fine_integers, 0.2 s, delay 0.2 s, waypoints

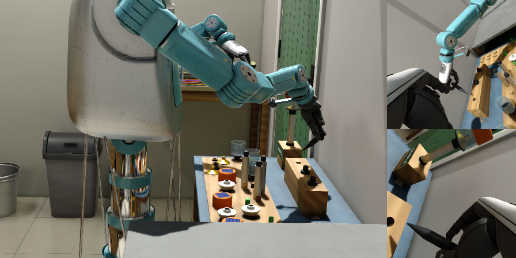R 570 76 935, 37 -20 -91, 47 89 0, 13, tips 15 27 124, 15 65 125, 6 45 63. L 344 293 1063, 17 -20 -97, -60 75 -26, 72, tips 15 12 123, 15 -105 124, 6 -44 74. Base. Camera 133 -1652 1404, 3 97 -26, 100 -2 3
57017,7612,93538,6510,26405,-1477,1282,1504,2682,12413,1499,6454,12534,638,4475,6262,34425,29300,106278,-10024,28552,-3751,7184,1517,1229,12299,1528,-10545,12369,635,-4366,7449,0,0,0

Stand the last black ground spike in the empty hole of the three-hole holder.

56919,8134,91177,5608,26109,-1369,0,1504,3782,12113,1648,5387,12256,637,4487,6268,34456,29298,106273,-10021,28552,-3759,7186,1516,1197,12310,1561,-10567,12420,635,-4340,7431,-36,-21,0
